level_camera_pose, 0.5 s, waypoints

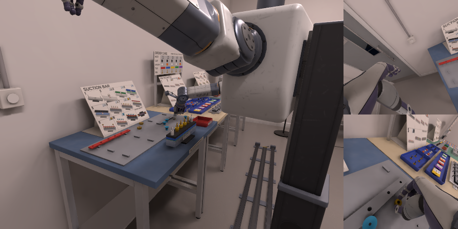R 22 383 1244, -25 97 4, 14 0 99, 5, tips 15 32 125, 16 59 126, 7 44 70, -10 41 62, -21 39 55. L -185 -121 509, 0 100 0, 98 0 -20, 96, tips 15 12 123, 21 -106 124, 4 -106 125, -13 -107 122, -28 -104 102. Base. Camera 1257, 0 28 96, 100 -1 0
R506596561475597504514500599005t500500500i500500500m500500500r500500500l500500500 L454470377500600500598500480096t500500500i500500500m500500500r500500500l500500500 B500500500

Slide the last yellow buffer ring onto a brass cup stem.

R507590558476597504514500599000t501510497i501490497m500500495r500500496l500501497 L454470377500600500598500479096 B500499500
